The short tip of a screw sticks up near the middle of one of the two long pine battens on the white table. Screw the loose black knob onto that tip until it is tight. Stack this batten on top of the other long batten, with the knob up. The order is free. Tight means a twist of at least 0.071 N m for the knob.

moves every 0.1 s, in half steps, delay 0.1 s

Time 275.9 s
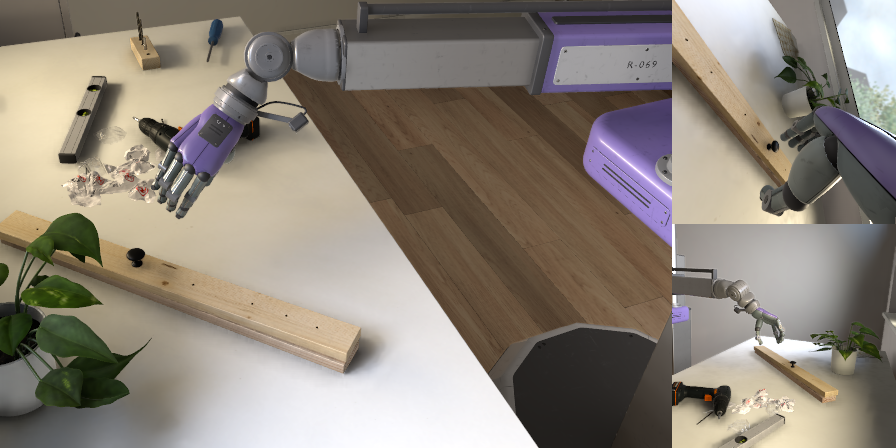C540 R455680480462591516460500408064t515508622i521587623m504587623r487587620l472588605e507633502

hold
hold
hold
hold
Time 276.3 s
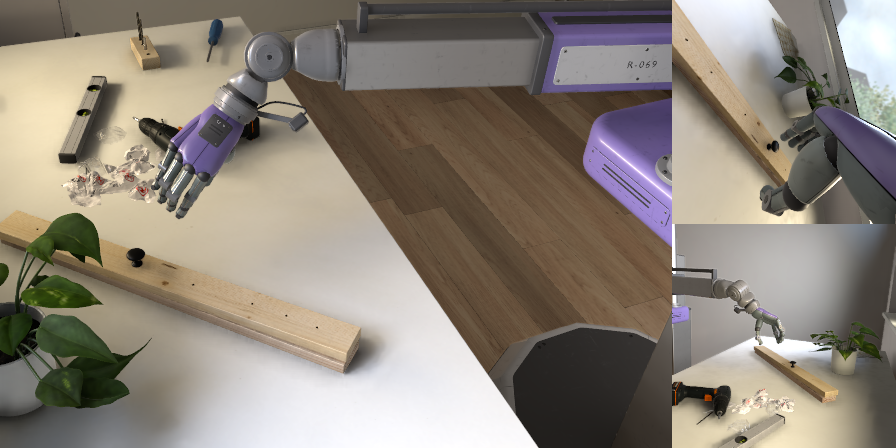C540 R455680480462591516460500408064t515508622i521587623m504587623r487587620l472588605e507633502

done
